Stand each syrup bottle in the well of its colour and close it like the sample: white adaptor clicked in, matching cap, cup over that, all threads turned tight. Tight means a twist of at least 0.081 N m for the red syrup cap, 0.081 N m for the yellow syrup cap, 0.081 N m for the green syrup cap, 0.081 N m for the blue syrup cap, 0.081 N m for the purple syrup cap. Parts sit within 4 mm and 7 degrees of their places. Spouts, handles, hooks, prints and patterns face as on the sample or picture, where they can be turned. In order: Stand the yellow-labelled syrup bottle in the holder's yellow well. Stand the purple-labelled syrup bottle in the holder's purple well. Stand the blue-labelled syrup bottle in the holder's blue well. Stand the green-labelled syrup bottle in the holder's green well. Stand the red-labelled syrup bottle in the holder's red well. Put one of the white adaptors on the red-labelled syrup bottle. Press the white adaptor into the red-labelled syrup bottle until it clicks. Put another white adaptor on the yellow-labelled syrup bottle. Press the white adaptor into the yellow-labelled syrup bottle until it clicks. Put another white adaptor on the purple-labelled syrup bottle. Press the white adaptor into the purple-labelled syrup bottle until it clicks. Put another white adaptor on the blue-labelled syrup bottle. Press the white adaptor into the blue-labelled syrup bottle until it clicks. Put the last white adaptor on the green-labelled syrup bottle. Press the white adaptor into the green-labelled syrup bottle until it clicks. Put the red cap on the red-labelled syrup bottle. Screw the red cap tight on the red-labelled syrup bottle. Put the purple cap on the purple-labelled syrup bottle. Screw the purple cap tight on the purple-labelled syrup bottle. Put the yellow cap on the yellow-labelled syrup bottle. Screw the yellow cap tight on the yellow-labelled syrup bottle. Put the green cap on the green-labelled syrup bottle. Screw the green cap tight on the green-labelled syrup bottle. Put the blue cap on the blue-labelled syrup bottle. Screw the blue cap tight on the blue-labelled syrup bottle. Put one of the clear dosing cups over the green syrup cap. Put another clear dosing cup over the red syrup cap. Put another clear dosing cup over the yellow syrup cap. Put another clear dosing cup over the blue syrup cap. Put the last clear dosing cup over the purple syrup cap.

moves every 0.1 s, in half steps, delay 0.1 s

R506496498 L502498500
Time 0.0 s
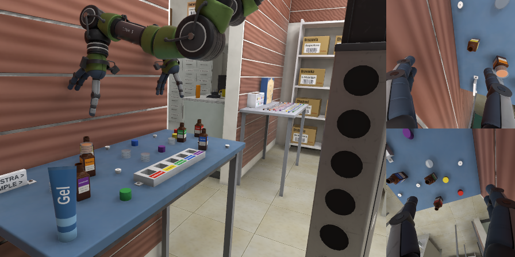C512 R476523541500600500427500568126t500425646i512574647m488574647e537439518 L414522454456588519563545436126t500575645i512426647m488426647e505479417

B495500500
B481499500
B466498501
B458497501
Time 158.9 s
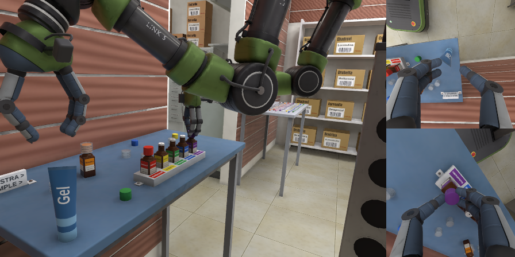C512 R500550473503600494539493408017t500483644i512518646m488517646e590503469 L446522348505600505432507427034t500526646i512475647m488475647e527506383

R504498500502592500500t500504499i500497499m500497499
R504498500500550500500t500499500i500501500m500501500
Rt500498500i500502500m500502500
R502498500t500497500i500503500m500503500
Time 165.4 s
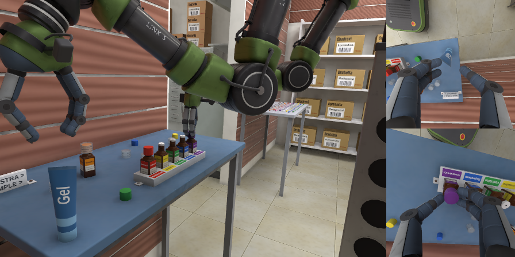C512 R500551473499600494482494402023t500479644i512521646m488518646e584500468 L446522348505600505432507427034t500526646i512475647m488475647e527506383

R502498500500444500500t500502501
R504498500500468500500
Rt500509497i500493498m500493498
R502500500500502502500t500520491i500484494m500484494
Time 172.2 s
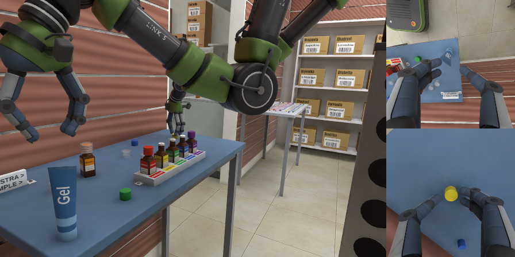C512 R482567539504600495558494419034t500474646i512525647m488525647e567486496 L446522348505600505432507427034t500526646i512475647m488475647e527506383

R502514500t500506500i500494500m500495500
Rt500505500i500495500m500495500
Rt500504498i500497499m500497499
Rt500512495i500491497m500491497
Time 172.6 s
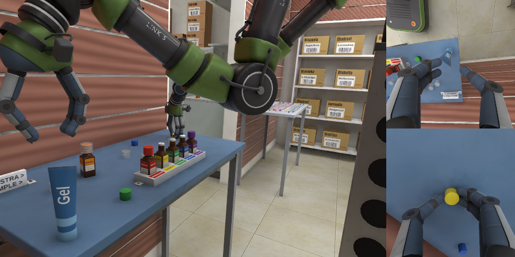C512 R482570539504600495558494419022t500481646i512519647m488519647e566485496 L446522348505600505432507427034t500526646i512475647m488475647e527506383

Rt500516493i500488495m500489496
Rt500514495i500488496
R504496500t500516494i500485495m500488496
R502482496500496500500m500487496
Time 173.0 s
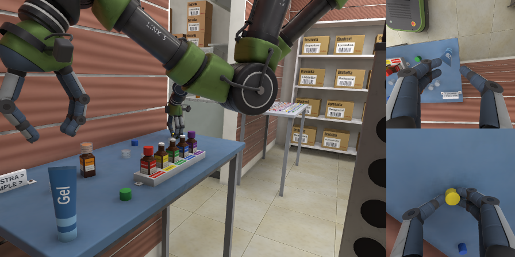C512 R482570539504600496558494419017t500484644i512518646m488518646e566485496 L446522348505600505432507427034t500526646i512475647m488475647e527506383

R503466488500494500500
R501454464500484502500t500514494m500488496
R501450438500476500500t500514495i500486495m500489496
R499454408500470500500t500512495i500487495m500490496
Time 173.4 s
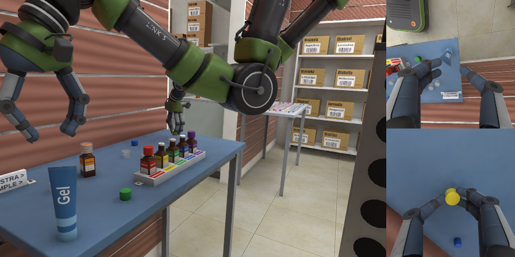C512 R482565536503600496562495422017t500484644i512518646m488517646e568487494 L446522348505600505432507427034t500526646i512475647m488475647e527506383

R499458388500468500500
R499464378498468500500
R500468374498468500500i500488496m500491497
R498470371498468500500
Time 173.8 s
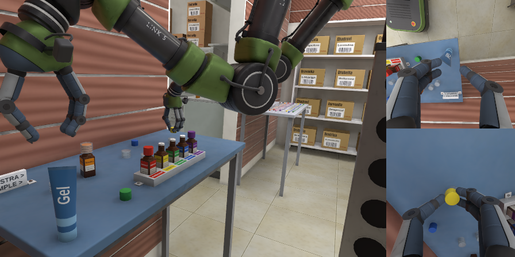C512 R481558517504600497576495435017t500483644i512518646m488517646e575494486 L446522348505600505432507427034t500526646i512475647m488475647e527506383

R498472371500468500500
R498472371500468500500t500514495i500487496m500490497
R498472371498468500500
R500474372498468500500
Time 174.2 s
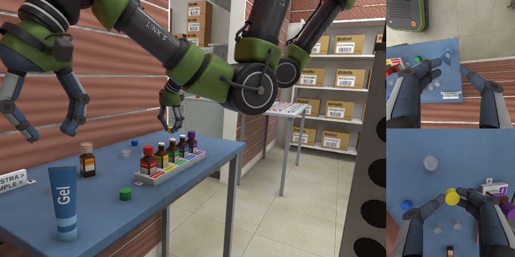C512 R480553495505600498587495451017t500483644i512518646m488517646e578497478 L446522348505600505432507427034t500526646i512475647m488475647e527506383

R500472372498468500500
R498472371500468500500t500512496
R498472371500468500500t500511496i500488495m500491496
R498472371500468500500t500510496i500489496m500492497
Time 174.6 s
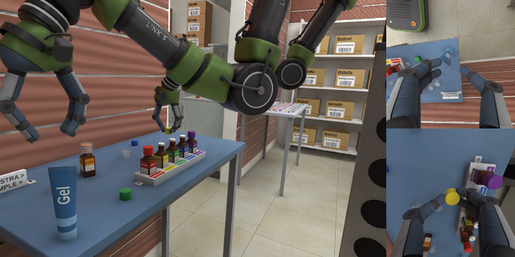C512 R479548473505600499595494468017t500483645i512518646m488517646e580498471 L446522348505600505432507427034t500526646i512475647m488475647e527506383

R498472371498468500500
R497472375498468500500
R499476380498468500500t500511496
R500484394498468500500t500512496i500489496m500492497
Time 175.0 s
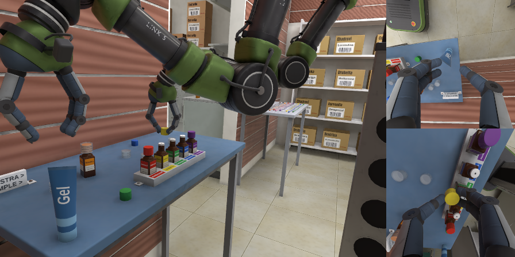C512 R478544453506600500599494485017t500483645i512518646m488517646e578496465 L446522348505600505432507427034t500526646i512475647m488475647e527506383

R501492412498470500500
R501502438500476500500
R501508462500484502500
R502508480
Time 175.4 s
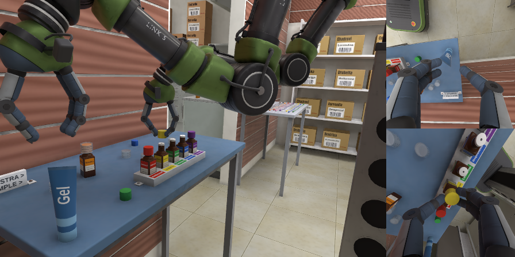C512 R478543437506600500600494503017t500483645i512518646m488517646e576495459 L446522348505600505432507427034t500526646i512475647m488475647e527506383

hold
hold
hold
R502504500
R502510500t500511496
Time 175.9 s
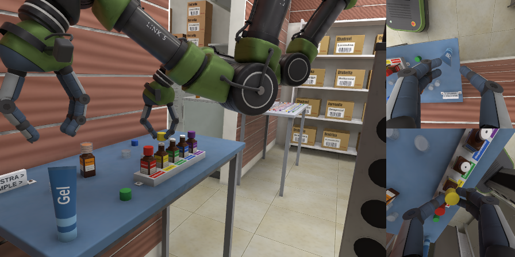C512 R478544434505600500600495506017t500483645i512518646m488517646e576494458 L446522348505600505432507427034t500526646i512475647m488475647e527506383

R502516500
R502520500
R502522500
R502522500500506500500t500510497i500491497m500493498
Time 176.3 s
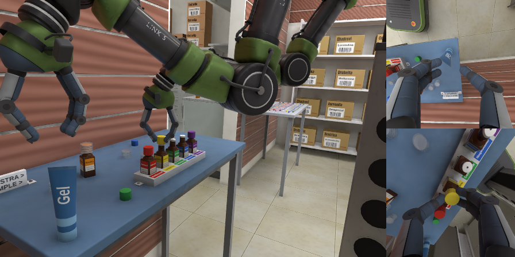C512 R478547434505600500600495506017t500483645i512518646m488517646e576495458 L446522348505600505432507427034t500526646i512475647m488475647e527506383

R504516502500542500500t500508497i500492497m500495498
R504508502500582500500t500506498i500493498m500496499
R504502502500612500500t500505498i500494498m500497499
R504500502500624500500t500505499
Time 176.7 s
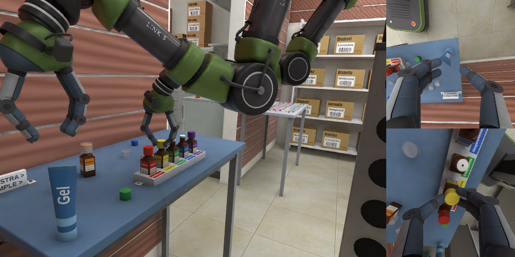C512 R478550435506600499599494486018t500482645i512518646m488517646e575494457 L446522348505600505432507427034t500526646i512475647m488475647e527506383

R504500502500628500500m500497499
R504500502500628500500t500506498
R504500502502628500500
R504500502502628500500
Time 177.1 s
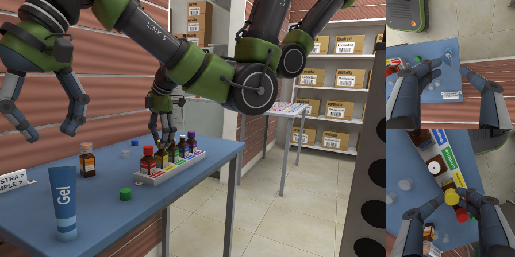C512 R478550435504600494555493417018t500482645i512518646m488517646e569489453 L446522348505600505432507427034t500526646i512475647m488475647e527506383

R504500500502628500500
R506498500502620500500
R506498500502586500500t500507498i500493498m500495499
Rt500508498
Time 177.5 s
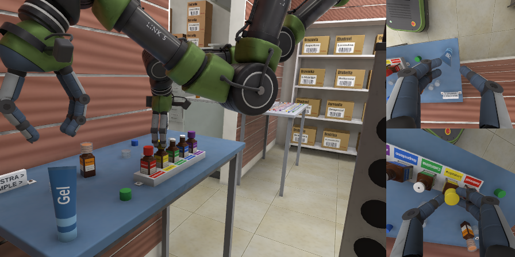C512 R478550435499600494485494401018t500482645i512518646m488517646e558478449 L446522348505600505432507427034t500526646i512475647m488475647e527506383

hold
hold
Rt500506498m500496499
Rt500504499i500495499m500497499
R502498500t500501500i500498500m500499500
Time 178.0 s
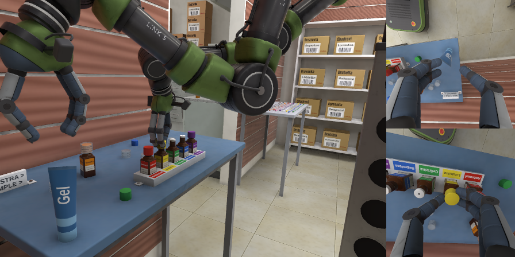C512 R479550435499600495473495404018t500482645i512518646m488517646e555474448 L446522348505600505432507427034t500526646i512475647m488475647e527506383

R502498500498492500500t500499500i500501500m500501500
R502498500498462500500t500498500i500502500m500502500
R502498500500426500500t500497500i500504500m500504500
R502498500500400502500t500496500i500504500m500504500
R500498500500390502500t500497500m500504500
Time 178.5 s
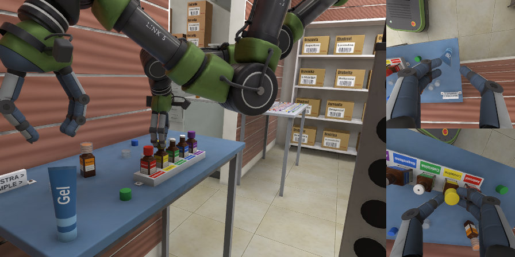C512 R478550435500600494492494401023t500480645i512520647m488519646e558477449 L445522348505600505432507427034t500526646i512475647m488475647e527506383

R500496500500388502500t500497500m500502500
R500496500502392502500t500504500i500495500m500496500
R502496500502424502500t500508498i500494499m500495499
R502498502502458502500t500503500i500497500m500498500
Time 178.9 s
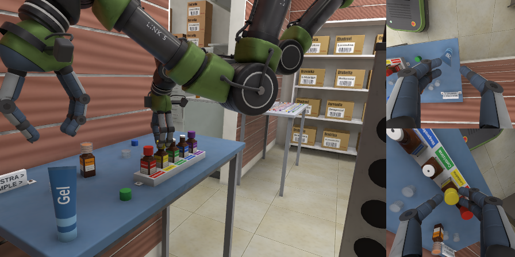C512 R478550435504600495554493416028t500477645i512522647m488522646e567487452 L446522348505600505432507427034t500526646i512475647m488475647e527506383

Rt500506498i500495499m500496499
R502498500500502500500t500513495i500489496m500490497
R504498500498538500500t500518492i500485494m500486495
R504498500498574500500t500516493i500487495
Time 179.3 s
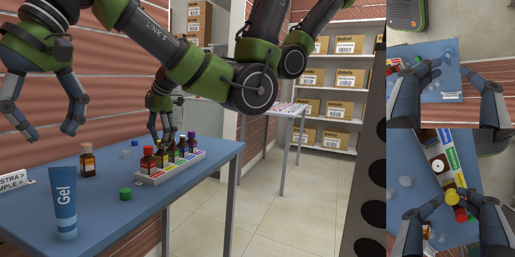C512 R478550435504600496568494427019t500482644i512518646m488519646e570489453 L446522348505600505432507427034t500526646i512475647m488475647e527506383

R506498500500600500500t500514495m500488496
R504496500502610500500t500513495
R506496500502614500500
R506496500500608500500t500510496i500491497m500492497
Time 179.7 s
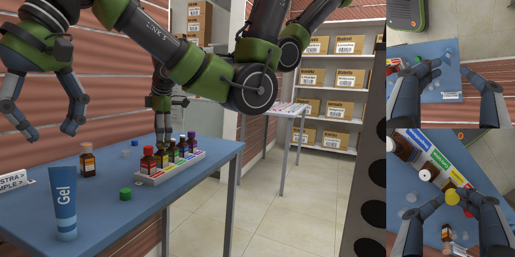C512 R478550435501600494525494403017t500483644i512518646m488517646e563483450 L446522348505600505432507427034t500526646i512475647m488475647e527506383

R504496502500578500500t500503499i500497499m500497499
R504496502500542500500t500499500i500501500m500501500
Rt500498500i500502500m500502500
R504496500500496500500t500497500i500503500m500503500
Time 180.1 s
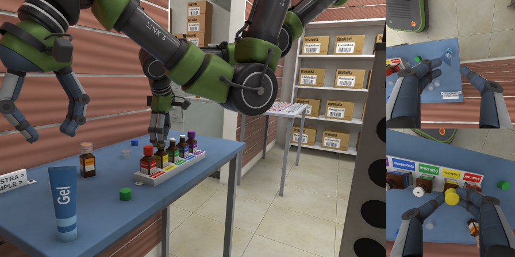C512 R478550435498600494475494403019t500482644i512519646m488518646e555475449 L445522348505600505432507427034t500526646i512475647m488475647e527506383

R502498500500458500500
R500498500500418500500i500502500m500502500
R500498500500386500500m500501500
R502498500500376500500
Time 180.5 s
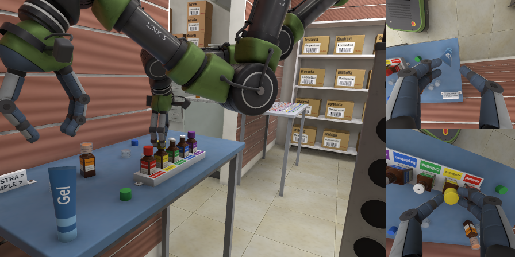C512 R478550435499600494486494401024t500479644i512521646m488521646e558478449 L446522348505600505432507427034t500526646i512475647m488475647e527506383

R502498500500372502500
R502498500502372502500t500499500i500501500m500501500
R502498500502372502500t500498500
R502498500500372502500
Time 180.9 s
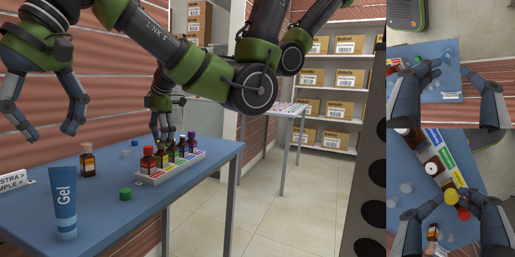C512 R478550435504600495563493423026t500479644i512522646m488522646e568488453 L446522348505600505432507427034t500526646i512475647m488475647e527506383

R502498500500372502500t500498501i500501500
R500498500500380502500t500502501i500497500m500497500
R500498500500414502500i500496500
R500498502500454502500t500504501m500497501
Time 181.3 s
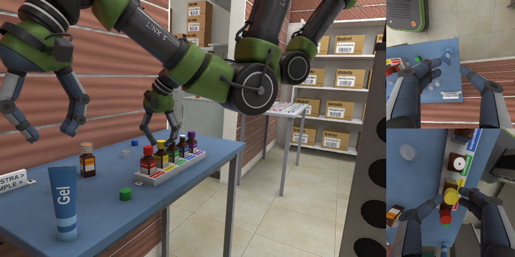C512 R478550434507600499599493487028t500477645i512523646m488522646e575494457 L446522348505600505432507427034t500526646i512475647m488475647e527506383

Rt500502499i500499500m500499500
R504498500500502500500t500512495i500491497m500491497
R504500500500542500500t500516493i500488496m500488496
R504500502500582500500t500517493i500486495m500486495
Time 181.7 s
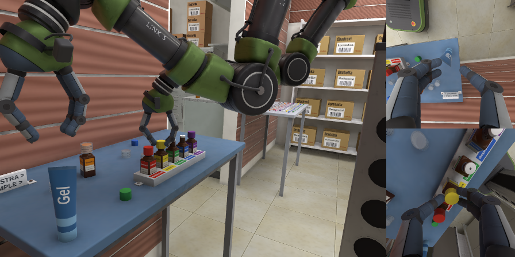C512 R478550434506600500600494507020t500481645i512519646m488519646e575494459 L446522348505600505432507427034t500526646i512475647m488475647e527506383

R504498502500614500500t500518493i500485495m500485495
R504498502500624500500i500484495
R502498502502628500500i500484494
R502498502502628502500t500516493i500485494m500486495
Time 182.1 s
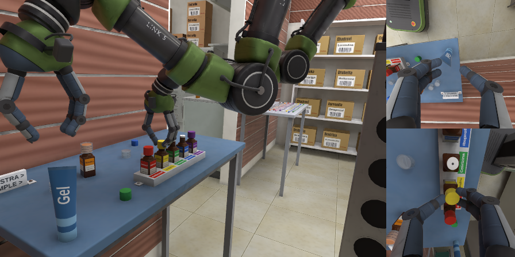C512 R478550435506600496588493453017t500484644i512518646m488517646e573492455 L446522348505600505432507427034t500526646i512475647m488475647e527506383

R502498502502628500500t500515494i500486495m500488496
R504498502502628500500t500514495i500487495
R504498500502628500500t500513495i500488496m500489496
R506498500502622500500t500510496i500491497m500492497
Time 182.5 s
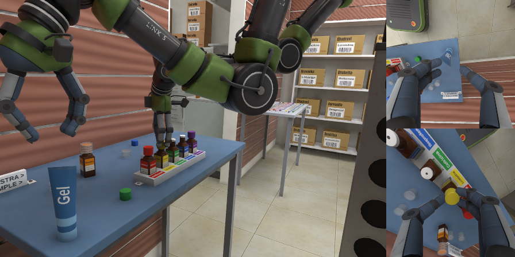C512 R478550435502600494531493405017t500484644i512518646m488517646e564484451 L446522348505600505432507427034t500526646i512475647m488475647e527506383

R506496502502586500500t500504499i500497499m500497499
R504498502500548500500t500499500i500501500m500501500
Rt500498500i500502500m500502500
Rt500497500i500503500m500503500
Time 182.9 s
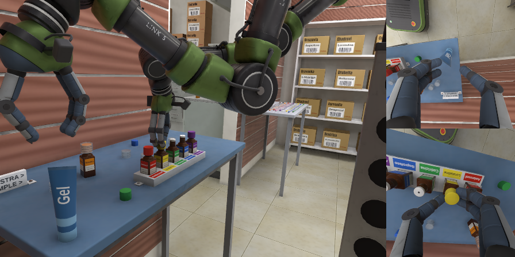C512 R478550435499600494475494403019t500482644i512519646m488518646e555475448 L445522348505600505432507427034t500526646i512475647m488475647e527506383

R504498500
Ri500502500m500502500
hold
R504498500500492500500t500498500i500501500m500502500
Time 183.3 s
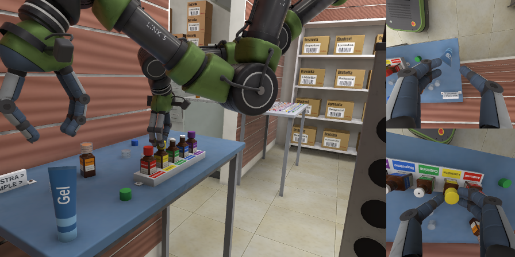C512 R478550435498600494473494404025t500479644i512521646m488521646e555474449 L446522348505600505432507427034t500526646i512475647m488475647e527506383

R502498500500456500500t500497501i500502501
R502498498500416500500t500497501m500502501
R502498500500386500500
R502498500500376502500
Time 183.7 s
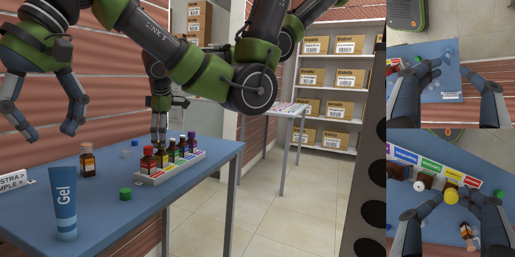C512 R478550435501600493503493400029t500477645i512523647m488523646e558478449 L445522348505600505432507427034t500526646i512475647m488475647e527506383

R502498500502374502500t500499500
R500498500502372502500
R500498500500372502500
R500498500500372502500
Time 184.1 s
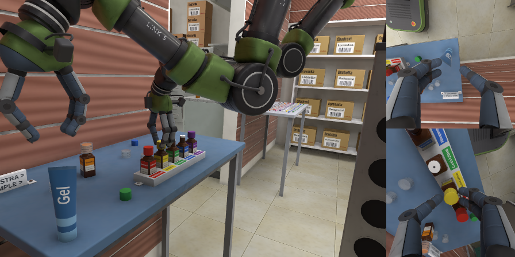C512 R478550435505600496571493429030t500476645i512523647m488523647e568488452 L446522348505600505432507427034t500526646i512475647m488475647e527506383

R502498500500374502500
R502498500500380502500t500503501i500495500m500495500
R502498500500414502500t500504501
R500498500500452502500t500505500m500495500
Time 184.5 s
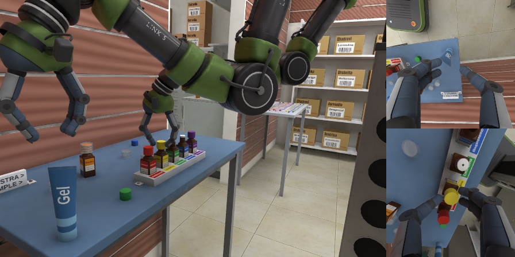C512 R478550434507600500600493495028t500477646i512522647m488522647e575494457 L446522348505600505432507427034t500526646i512475647m488475647e527506383

Rt500504499i500496499m500496499
R502498500500502502500t500510496i500491497m500491497
R504498502500542500500t500501500i500499500m500499500
R504498502500584500500i500499500
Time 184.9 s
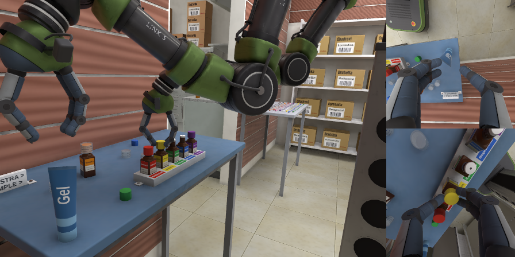C512 R478550434506600500600494506019t500481645i512517646m488517646e575494459 L446522348505600505432507427034t500526646i512475647m488475647e527506383

R504498502500614500500
R504500502500624500500i500499500
R502498504502628500500
R502498502502628500500t500502500
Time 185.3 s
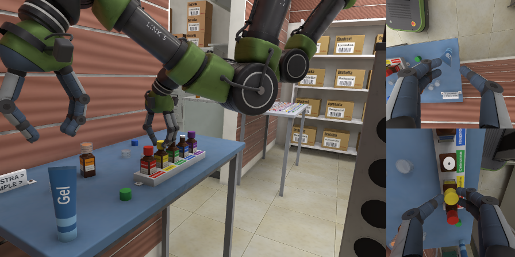C512 R478550435506600496583493445021t500480646i512518647m488518647e573492455 L446522348505600505432507427034t500526646i512475647m488475647e527506383

R504498502502628500500
R504498502502628502500i500499499
R504498502502628500500m500499499
R504498500502622500500t500498499i500502499m500502499
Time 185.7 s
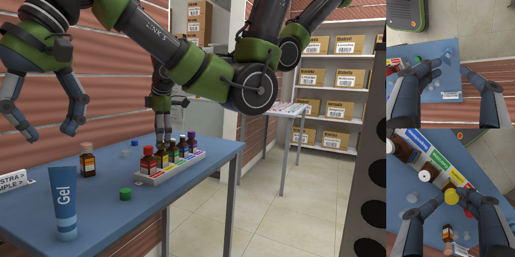C512 R478550435501600494522494403021t500481646i512519647m488519647e564484451 L446522348505600505432507427034t500526646i512475647m488475647e527506383

R504498502502586500500t500494499i500505499m500505499
R504498500500548500500t500494499i500506499m500506499
Ri500504500m500504500
R504498500500498500500
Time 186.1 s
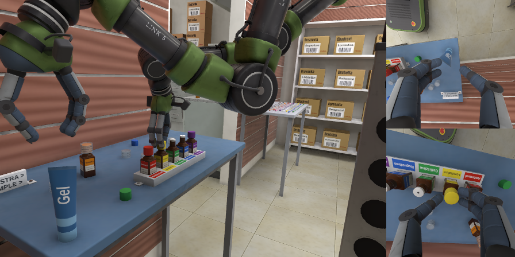C512 R478550435498600495475494403028t500477645i512522646m488522646e555474448 L445522348505600505432507427034t500526646i512475647m488475647e527506383

R504498500500458500500t500500501i500500501m500500501
R502498500500416500500
R502498500500386500500
R500498500500374502500
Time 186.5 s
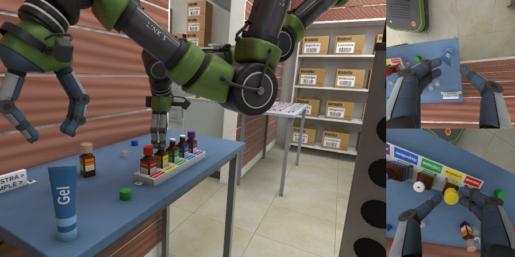C512 R478550435501600494502494400032t500475646i512524647m488524647e558478449 L446522348505600505432507427034t500526646i512475647m488475647e527506383

R500498500500372502500
R502498500500372502500
R502498500500372502500
R502498500500372502500
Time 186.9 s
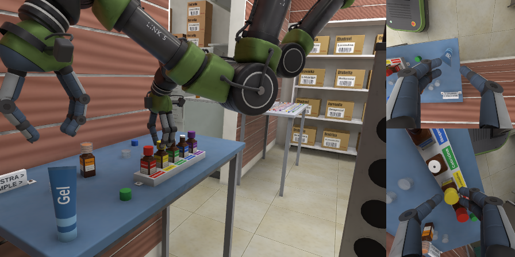C512 R478550435504600495564493423031t500475646i512524647m488524647e568488453 L446522348505600505432507427034t500526646i512475647m488475647e527506383

R500498500500374502500
R500498500500380502500t500505500i500496500m500495500
R500498500500414502500t500506500i500495500
R502498502500452502500i500495500m500495500
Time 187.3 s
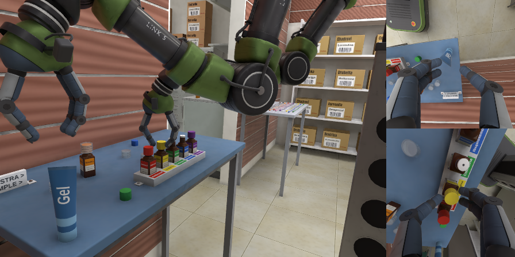C512 R478550434507600499600493495028t500477646i512522647m488522647e575494457 L446522348505600505432507427034t500526646i512475647m488475647e527506383

Rt500508497i500494498m500494498
Rt500515494i500488496m500488496
R502498500t500500499i500499500m500499500
Rt500499501
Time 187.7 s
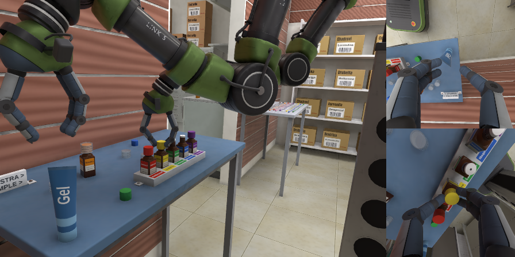C512 R478550435506600500599494508018t500483645i512518646m488518646e576494459 L446522348505600505432507427034t500526646i512475647m488475647e527506383

Rt500498501
R504498500500504502500m500498500
R504498500500534500500t500506498i500496499m500495499
R504500500500576500500t500509497i500494498m500493498
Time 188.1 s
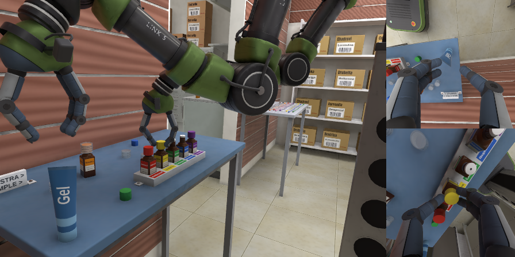C512 R478550435506600500600494507021t500480646i512519647m488518647e575494459 L446522348505600505432507427034t500526646i512475647m488475647e527506383

R502500502502608500500t500507497i500495498m500495498
R502498502502624500500t500505499i500496499
R504498502502628502500t500503499i500497499m500497499
R504498502502628502500t500504499m500496499
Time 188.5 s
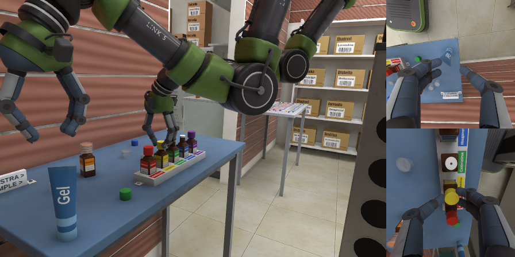C512 R478550435506600496585493448019t500482645i512518646m488517646e573492455 L446522348505600505432507427034t500526646i512475647m488475647e527506383

R504498502502628502500m500497499
R504498502500628500500
R504498500500628500500t500504499
R504498500500626500500t500503499i500498499
